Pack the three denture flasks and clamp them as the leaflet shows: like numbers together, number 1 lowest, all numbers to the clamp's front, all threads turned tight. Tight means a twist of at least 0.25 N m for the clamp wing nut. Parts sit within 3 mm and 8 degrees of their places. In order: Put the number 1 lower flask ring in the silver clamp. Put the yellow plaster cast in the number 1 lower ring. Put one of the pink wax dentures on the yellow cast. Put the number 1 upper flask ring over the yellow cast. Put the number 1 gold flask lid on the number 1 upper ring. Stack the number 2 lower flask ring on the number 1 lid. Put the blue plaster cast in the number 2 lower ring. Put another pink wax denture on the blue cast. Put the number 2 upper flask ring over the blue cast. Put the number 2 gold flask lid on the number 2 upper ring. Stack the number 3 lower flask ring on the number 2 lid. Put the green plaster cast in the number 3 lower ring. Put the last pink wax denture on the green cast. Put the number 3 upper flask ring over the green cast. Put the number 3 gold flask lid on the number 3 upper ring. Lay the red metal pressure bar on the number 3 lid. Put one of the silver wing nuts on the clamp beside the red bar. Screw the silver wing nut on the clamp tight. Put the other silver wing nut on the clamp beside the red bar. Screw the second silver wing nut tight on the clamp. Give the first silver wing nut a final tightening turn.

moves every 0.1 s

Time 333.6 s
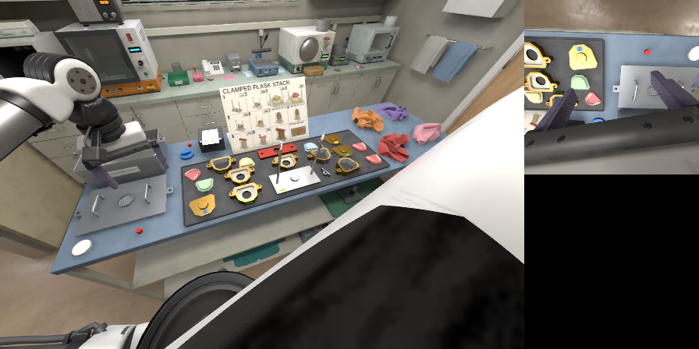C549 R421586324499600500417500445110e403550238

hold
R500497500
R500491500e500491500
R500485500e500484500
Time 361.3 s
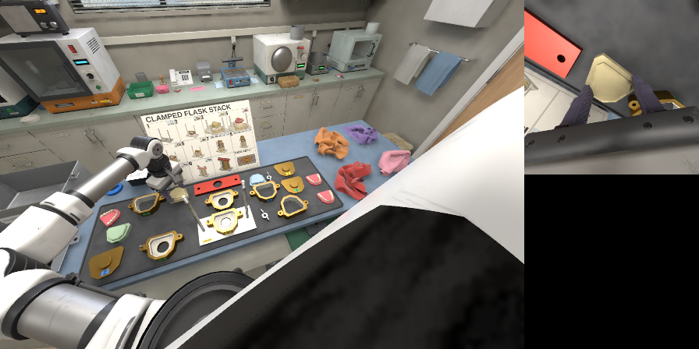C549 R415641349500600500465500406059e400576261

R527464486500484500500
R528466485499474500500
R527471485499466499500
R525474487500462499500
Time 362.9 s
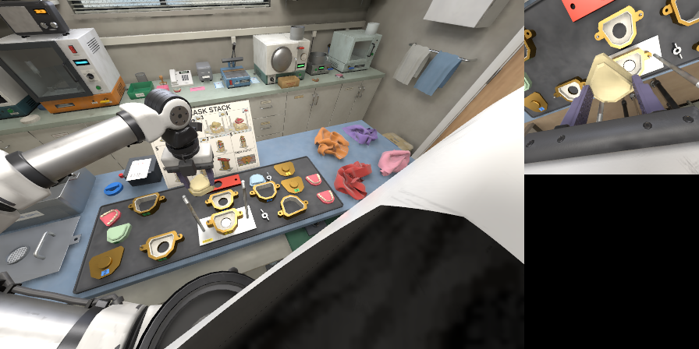C549 R455601329499600501598501522059e405547253

R524487488500462500500e502496504
R525497487499463500500e502497506
R524508487500463500500e500503507
R518522491500462500500e499503505
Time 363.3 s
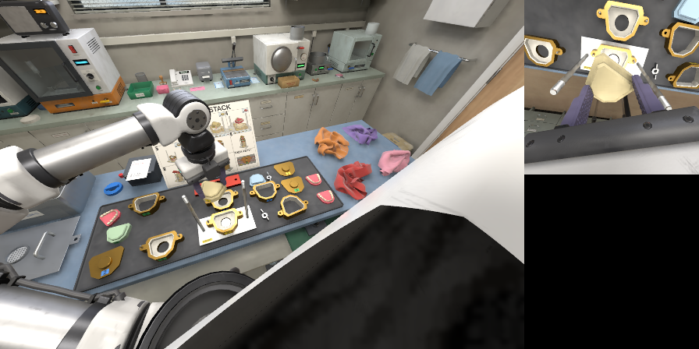C549 R465602324499600501570500571059e405546256

R511534495500463500500e495514507
R505544497500470500500e493523508
R502549499500479500500e494521507
R500550500500489500500
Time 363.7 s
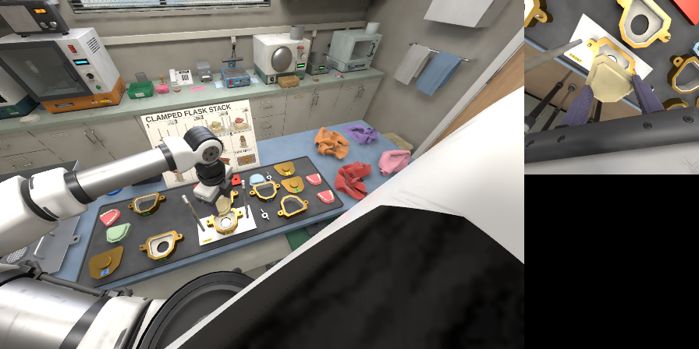C549 R467622323499600500537501593059e404553259

R500548500501496500500
R500539499
R500527499
R500513500
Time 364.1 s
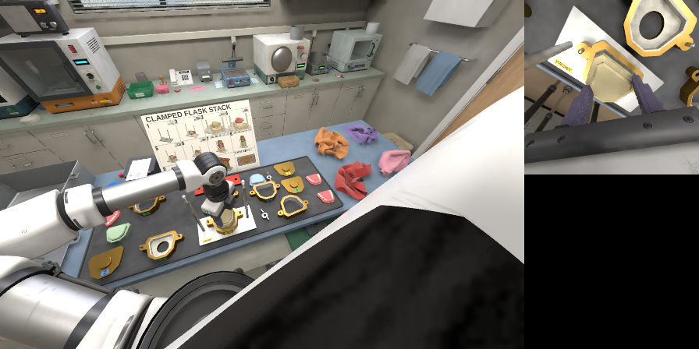C549 R467637322499600501536500593059e402560262

R500503500
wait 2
R500500500
hold
R500501500
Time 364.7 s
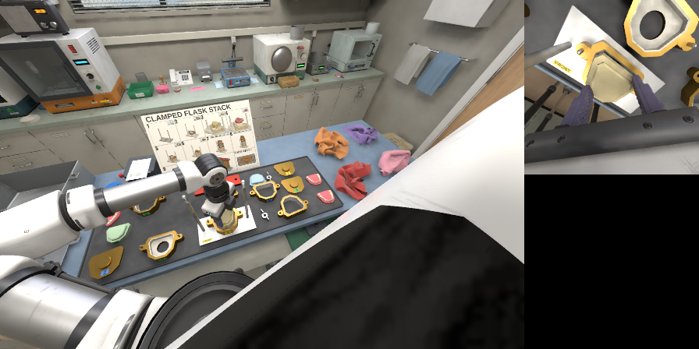C549 R467637322499600501536500593059e402561262

R500502500500500499500
R500504500
R500504500
R500504500
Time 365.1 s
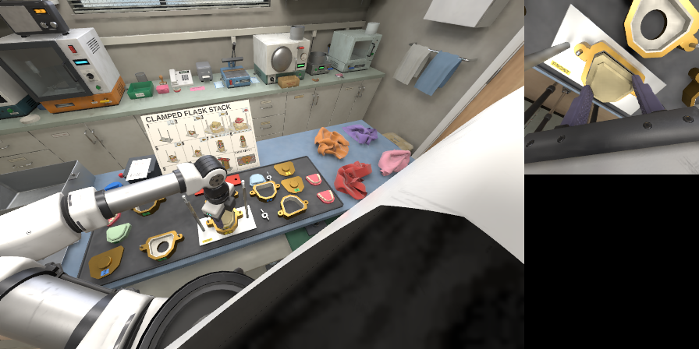C549 R467639322500600501536499593059e402562262

R500504500
R500504499
R500504499
R500504500
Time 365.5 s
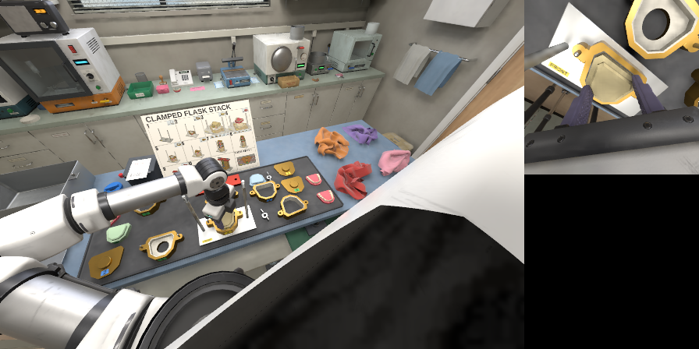C549 R467641322500600501536499593059e402563262

R500504500
R500505500
R500504500
R500500500
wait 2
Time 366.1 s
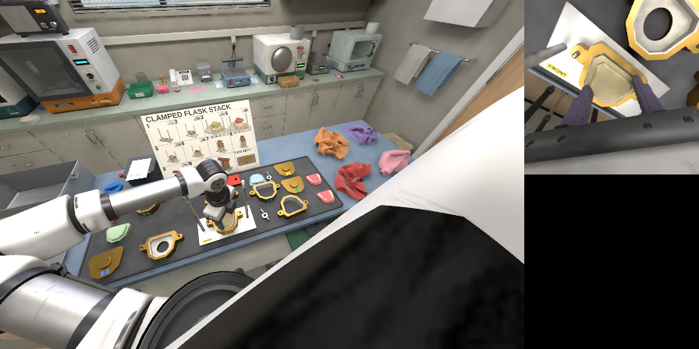C549 R467642322500600501536499593059e402564263

hold
hold
hold
R500500500500500500510
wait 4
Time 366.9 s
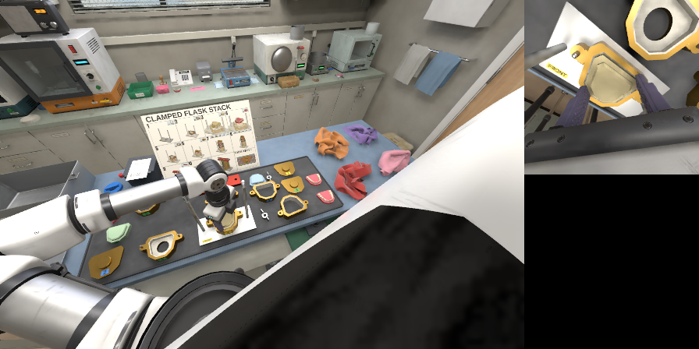C549 R467642322500600501536499593069e402564263

R500493500
R500481500
R500467500
R500456500
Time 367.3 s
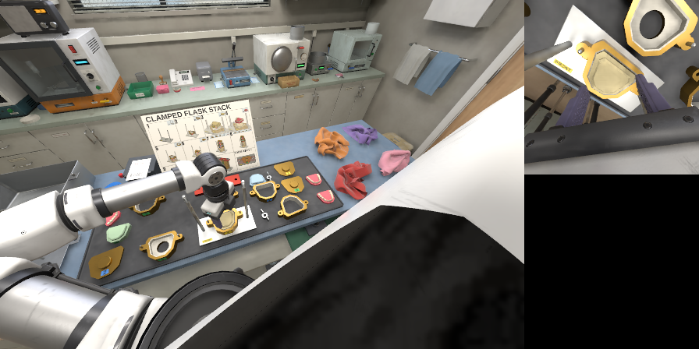C549 R467634322500600501536499593069e402559261

R499450500
R499448500
R498448501499499500500e505480492
R496448501499498500500e505482492
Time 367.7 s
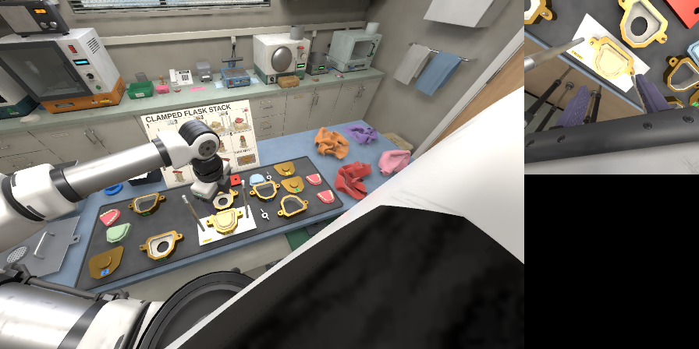C549 R467612322499600501535500594069e404549257

R487450501500497500500e504484486
R476455502500496500500e502488481
R465465502500495500500e500496479
R455476503499495500500e498501477
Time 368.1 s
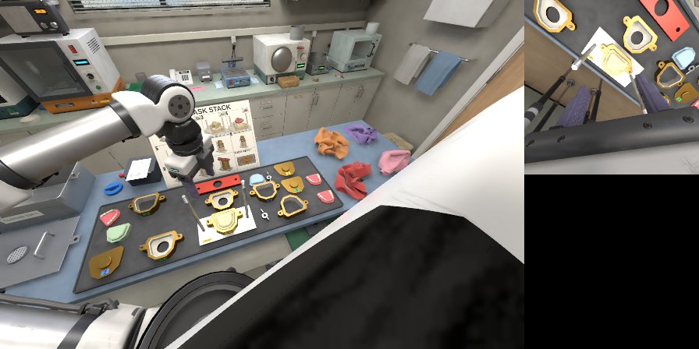C549 R457592323499600501530499595069e405544249

R449486503499495500500e497505477
R447494503500495500509
R447500503500495500500
R447503503500494500500
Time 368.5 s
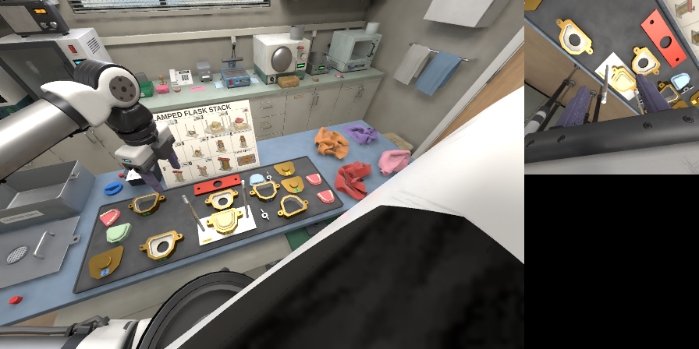C549 R434589324500600500523500597069e404548241

R447508503500494501500
R447512503500494501500
R449517503500494501500
R451523503500494500500
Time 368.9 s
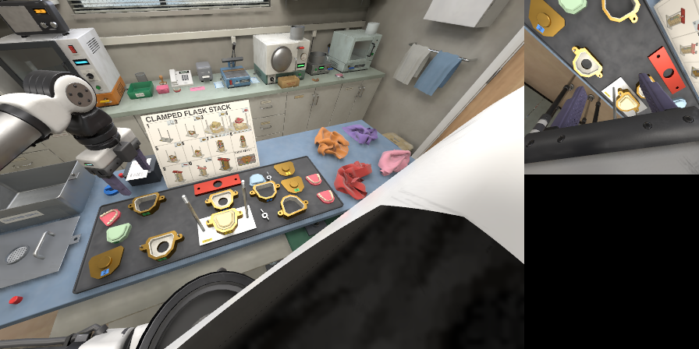C549 R411593325500600500513500599078e403552237

R454528503500495500500
R457531503500495501500
R459534503500494501500
R460537503500494501500e495523503
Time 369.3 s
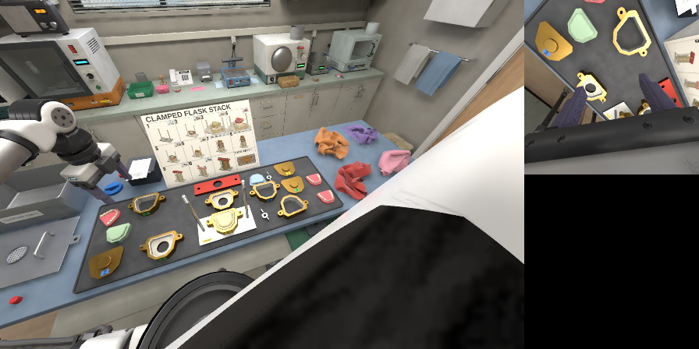C549 R392606326501600500505500600078e401559237

R461538503501495501500
R462538503501495500500
R462538502500495500500
R462538503500496501500
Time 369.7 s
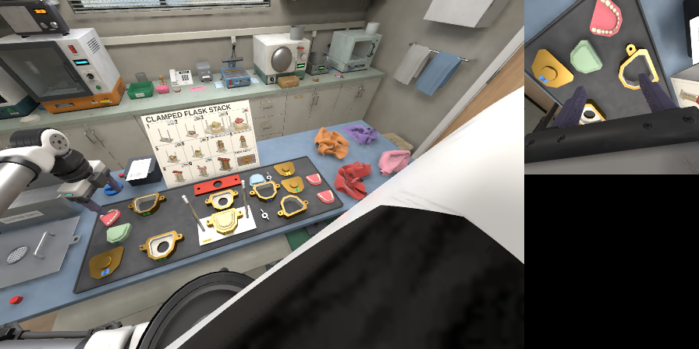C549 R375623327501600500497500600078e399569240

R463538503500496501500
R465539503500496501500
R471535503
R479527502501499501500
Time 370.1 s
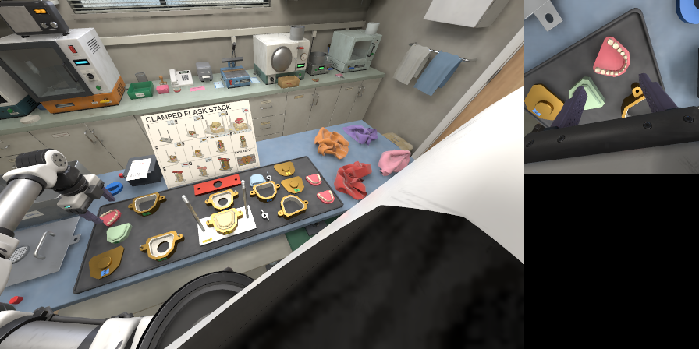C549 R360639328501600499492501600078e399577247

R489517501
R496507501
hold
R500500501
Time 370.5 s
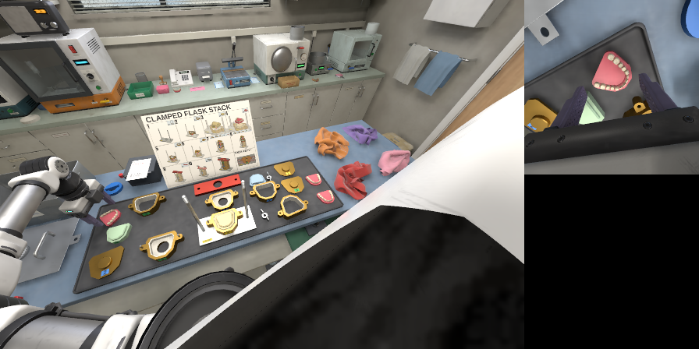C549 R357643328501600500492500600078e399580248

hold
hold
R500509500
R500518499499501500500
R500520499
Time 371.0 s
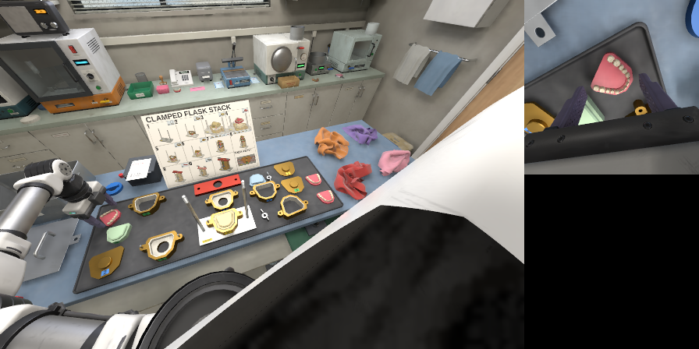C549 R357647328500600500492500600078e399581249

R500516500
R500509500
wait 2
R500500500500500500487
hold
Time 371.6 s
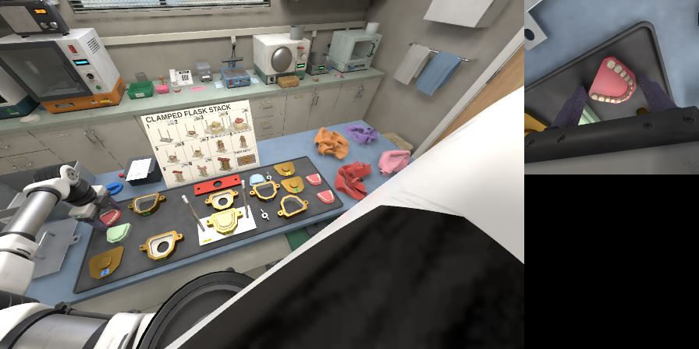C549 R357652328500600499493501600078e399584249

hold
hold
hold
hold
R500500500501500500496
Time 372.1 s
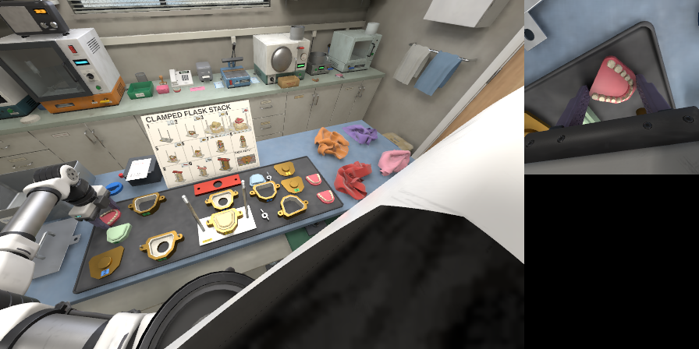C549 R357652328500600499493501600068e399584249

hold
hold
R502487500
R504472500
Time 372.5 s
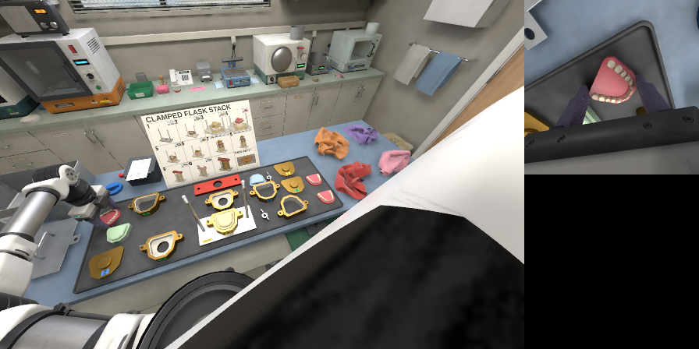C549 R358650328501600500493500600068e399583248

R508459499500504500500
R514453499499508500500
R516450499499512500500
R517450499500516500500
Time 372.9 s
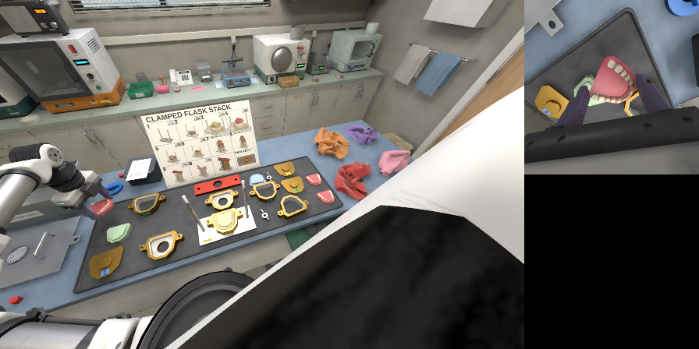C549 R363630328500600500504500600068e399572245

R518450499500519500500
R519450499500520500500
R521451499500521499500e503481497
R524453498500523499500
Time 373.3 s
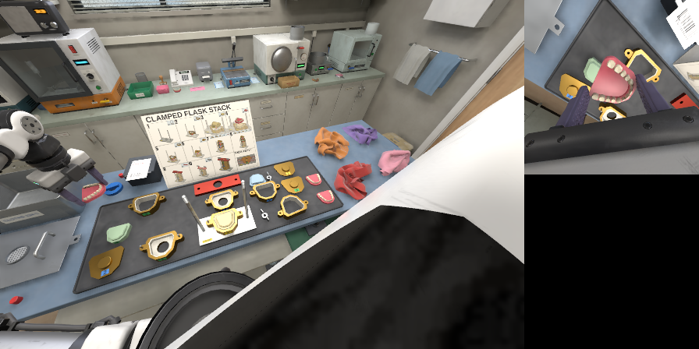C549 R371608327499600500534500594068e400562242

R530458498500524500500
R538464498500524500500
R544472498499525500500
R548480497499525499500e507479492
